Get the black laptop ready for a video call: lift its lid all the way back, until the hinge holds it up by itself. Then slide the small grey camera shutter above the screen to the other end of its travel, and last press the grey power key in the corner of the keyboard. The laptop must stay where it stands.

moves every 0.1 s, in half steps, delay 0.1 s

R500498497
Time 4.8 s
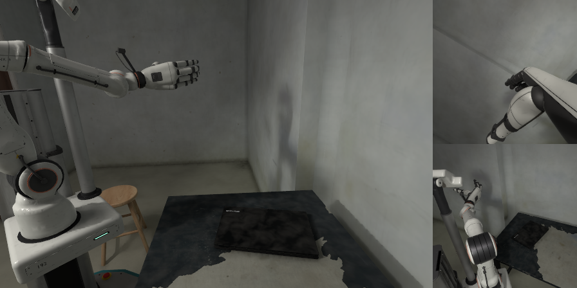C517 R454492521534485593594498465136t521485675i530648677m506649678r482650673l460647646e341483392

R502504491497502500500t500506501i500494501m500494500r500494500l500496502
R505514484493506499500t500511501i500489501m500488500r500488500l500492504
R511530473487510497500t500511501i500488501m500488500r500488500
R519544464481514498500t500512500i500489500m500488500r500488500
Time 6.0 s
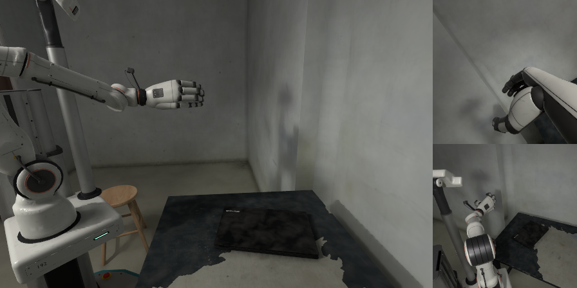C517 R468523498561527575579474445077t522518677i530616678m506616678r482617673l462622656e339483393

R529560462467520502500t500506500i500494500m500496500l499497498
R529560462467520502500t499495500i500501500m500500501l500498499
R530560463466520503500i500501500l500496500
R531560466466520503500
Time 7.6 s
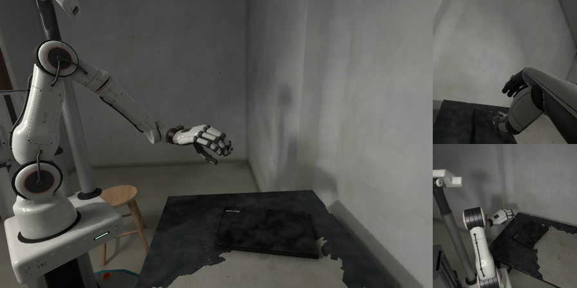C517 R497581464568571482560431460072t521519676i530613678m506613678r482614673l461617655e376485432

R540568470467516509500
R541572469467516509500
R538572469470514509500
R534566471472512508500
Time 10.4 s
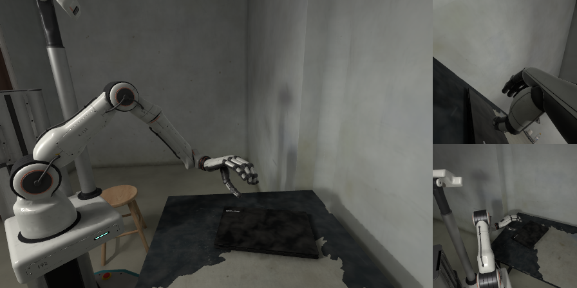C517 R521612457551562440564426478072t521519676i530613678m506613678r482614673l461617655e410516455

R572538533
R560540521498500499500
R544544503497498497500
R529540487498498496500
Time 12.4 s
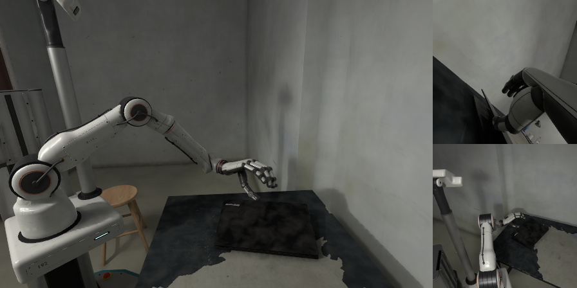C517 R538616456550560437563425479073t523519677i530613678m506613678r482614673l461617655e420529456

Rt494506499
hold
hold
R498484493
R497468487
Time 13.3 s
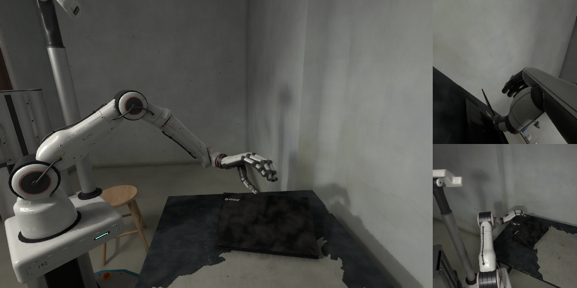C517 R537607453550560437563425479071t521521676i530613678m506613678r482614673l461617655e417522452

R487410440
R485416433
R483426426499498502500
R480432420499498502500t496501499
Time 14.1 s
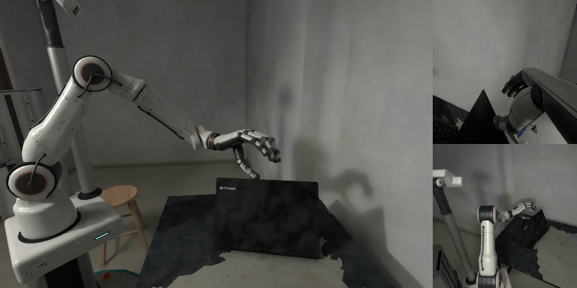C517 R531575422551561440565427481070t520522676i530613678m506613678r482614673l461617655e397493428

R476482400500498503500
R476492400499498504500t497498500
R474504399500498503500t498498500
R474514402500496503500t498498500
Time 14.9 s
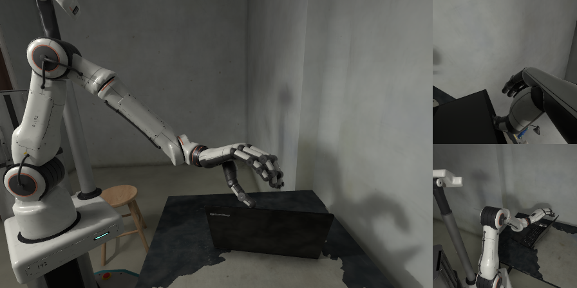C517 R522578382552563443569429484071t520520676i530613678m506613678r482614673l461617655e388487413

R484538443t500498500
R486532460
R489522473t501498500
R492516481500500500500
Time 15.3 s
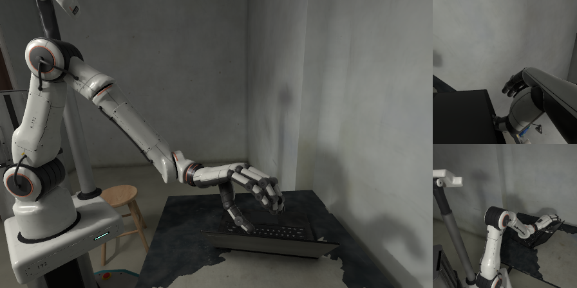C517 R519586370552564444570430484072t520520676i530613678m506613678r482614673l461617655e391488409

R494508488
R497502495
Rt501499501
hold
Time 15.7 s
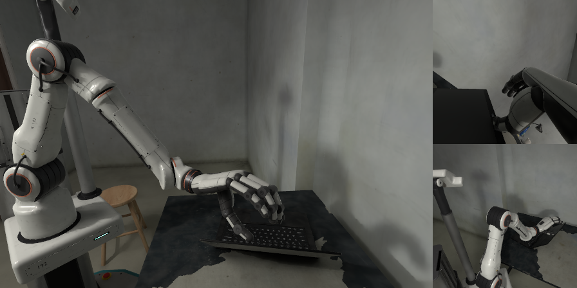C517 R518589367552564444570430484073t521519676i530613678m506613678r482614673l461617655e393489408

Rt501500501
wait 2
R507500498
R517500495t500500499
R521500494t499500499
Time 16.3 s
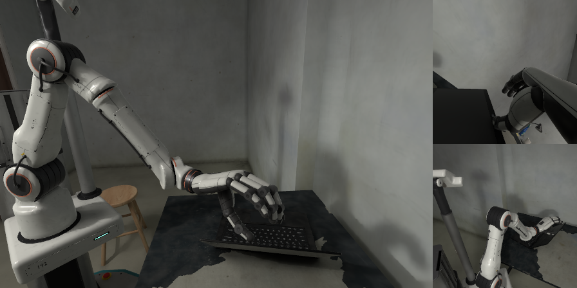C517 R518589367552564444570430484072t522519677i530613678m506613678r482614673l461617655e393489408

R521500494
R517500495
R514498496
R511498496
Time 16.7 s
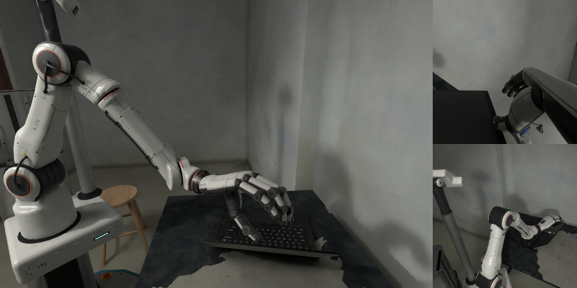C517 R523589366551565444570430484072t522520676i530613678m506613678r482614673l461617655e396491407

R511498496t499499500
R511498496t499499500
R508498496
R505498497
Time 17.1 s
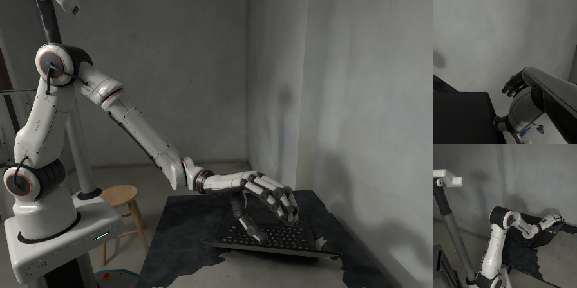C517 R526589366551565444570430484073t521519676i530613678m506613678r482614673l461617655e398492407

hold
hold
Rt501503501
R500496500
R499490507t502504501
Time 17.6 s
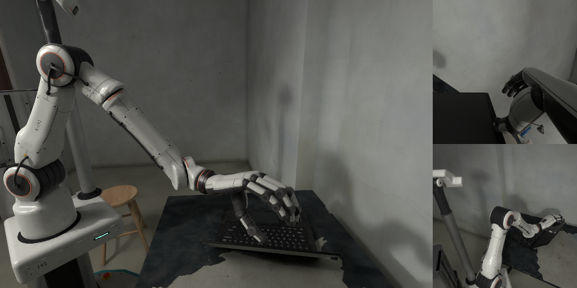C517 R527589365551565444570431484075t520517677i530613678m506613678r482614673l461617655e398492407

R496486520t502505500
R487500535498494499500t502503500
R475520552497492500500t500500499
R465540565499490502500
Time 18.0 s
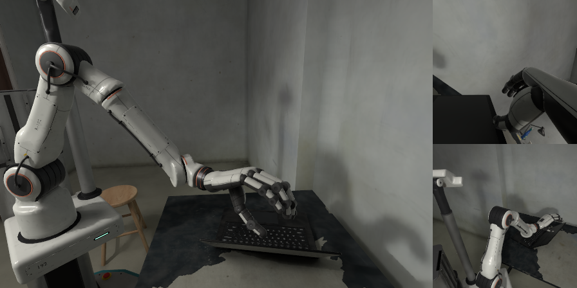C517 R525589371553564444570430486070t522521677i530613678m506613678r482614673l461617655e397491409

R461552574499488502500t500498500
R458556574499486504500t500499500
R458558577499486504500
R456558580499486504500
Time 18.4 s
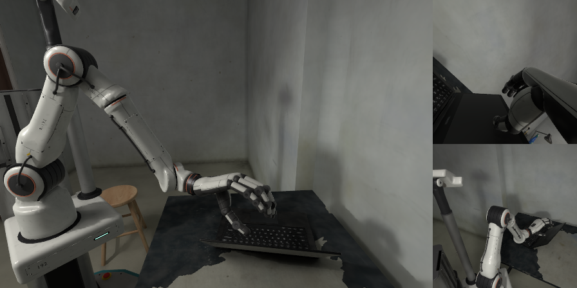C517 R517600387556565449573432493072t521520677i530613678m506613678r482614673l461617655e398492413

R456558580499486504500
R458556577499486504500
R459556572499488504500
R464550563499490504500
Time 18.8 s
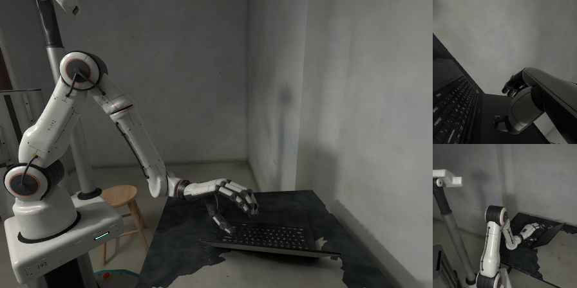C517 R508612404560565453574433502072t521520677i530613678m506613678r482614673l461617655e403495419

R470540553499490504500
R480526538
R485518524500496503500
R493508512
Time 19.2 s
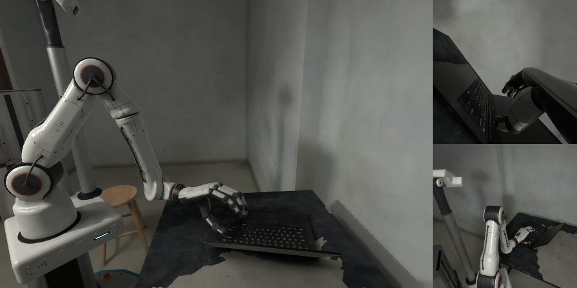C517 R503620415561566456575435507072t521520677i530613678m506613678r482614673l461617655e406499426

R496502502502498501500
hold
hold
hold
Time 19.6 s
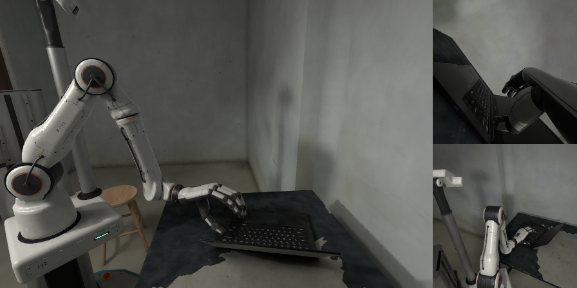C517 R502621416561567457576435507072t521520677i530613678m506613678r482614673l461617655e407499427

R498508496
R498518490
R499520492
R498516496
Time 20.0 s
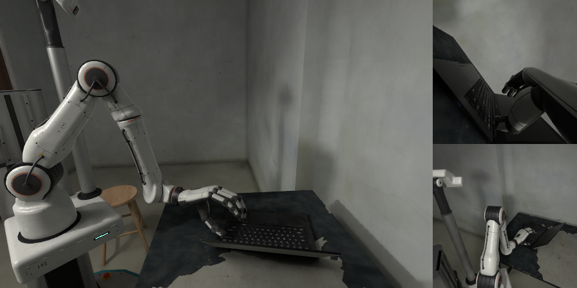C517 R502624415561567457576435507072t521520677i530613678m506613678r482614673l461617655e408500427

R498514499
R498510499
R498506499
hold
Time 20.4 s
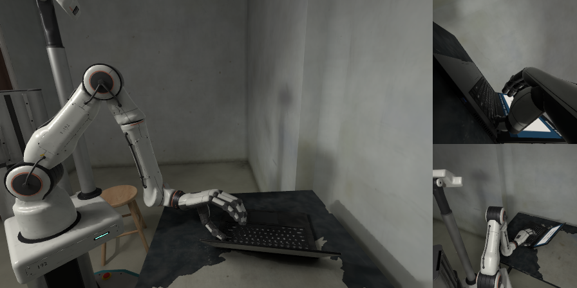C517 R502626414561567457576435507071t521521676i530613678m506613678r482614673l461617655e411503427

hold
R498490499t501492500i500505500m500505499r500505500l500504500
R497474500t501484500i500511500m500510500r500510500l501507501
R494456508t501477500i500515500m500515500r500515500l500514498
R489442520t500481500i500517500m500517500r500517500l500514496
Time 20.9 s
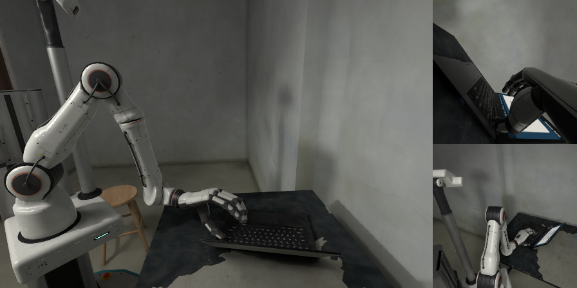C517 R502624414561567457576435507083t522514677i530618678m506618678r482619673l461622655e409501427

R482434535t500485500i500517500m500517500r500516500l500512495
R476430548t500488500i500515500m500517500r500513500l499516493
R474426554t500489499m500514500r500511500
R474428554i500506499r500509500
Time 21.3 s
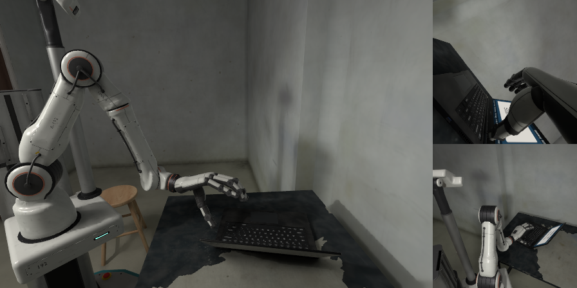C517 R499611422561566457576435507128t522491677i530641678m506640678r482640673l461636651e396492427

R478438546i500504498r500507500l499505497
R482450537502500501500l500503498
R487464525
R492476516
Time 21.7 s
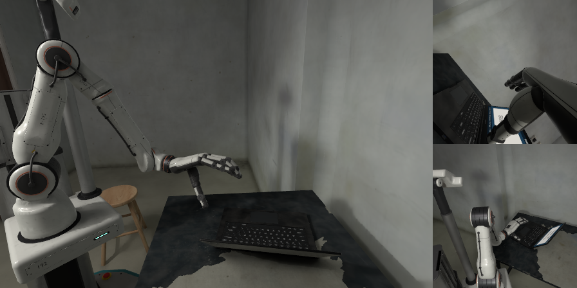C517 R494597432561567457576435507136t522484675i530644678m506649678r482650673l461644648e381486426

R495488506i500506498
R499494502
hold
hold
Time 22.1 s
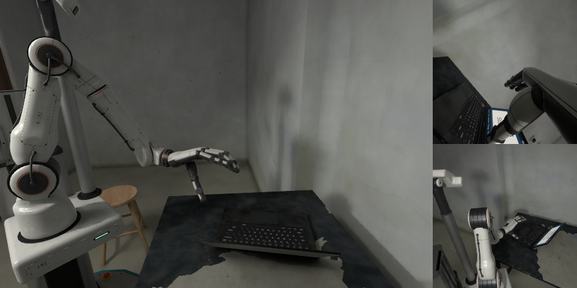C517 R493594434561567457576435507136t522484675i530645678m506649678r482650673l461643648e378484425

hold
hold
hold
hold
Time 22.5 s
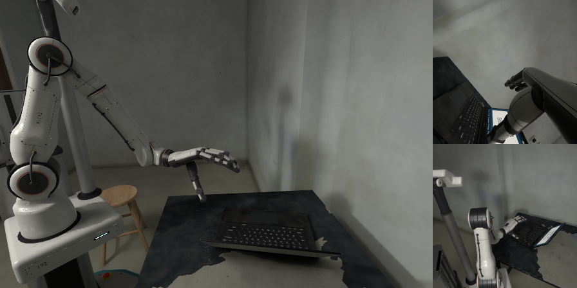C517 R493594434561567457576435507136t522484675i530645678m506649678r482650673l461643648e378484425

hold
hold
hold
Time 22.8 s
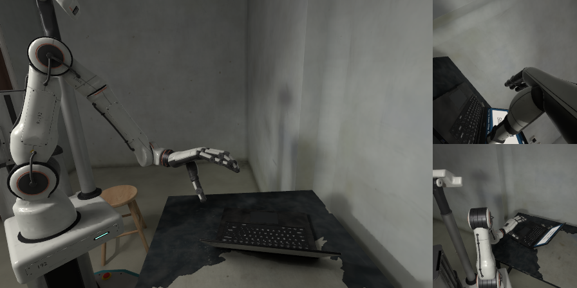C517 R493594434561567457576435507136t522484675i530645678m506649678r482650673l461643648e378484425

hold
hold
hold
hold
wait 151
done
